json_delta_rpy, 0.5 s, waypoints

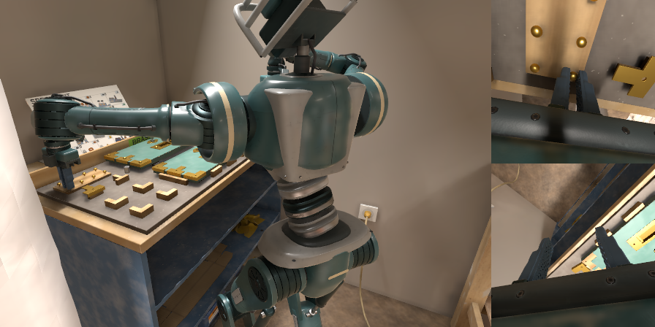R 359 -139 228, 0 0 -100, 0 100 0, 60. L 438 579 42, 0 1 -100, -81 -59 0, 11. Base. Camera -559 440 461, 83 -41 -39, -44 -90 -1

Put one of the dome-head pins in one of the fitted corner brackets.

{"right": {"position": {"x": 0.0, "y": -0.2, "z": -0.2}}, "left": {"position": {"x": -16.5, "y": -52.7, "z": 56.0}, "rotation": {"roll": -0.2, "pitch": 0.3, "yaw": -2.6}, "grip": 0.00}, "base": {"forward": 0.2, "left": -0.1, "turn_left": 0.0}}
